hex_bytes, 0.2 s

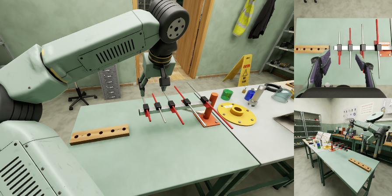R 23 246 405, -8 92 38, 98 0 20, 72. Base. Camera 1296, 0 58 81, 100 0 0

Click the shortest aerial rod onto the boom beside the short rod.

78C85473880589880263C800800800
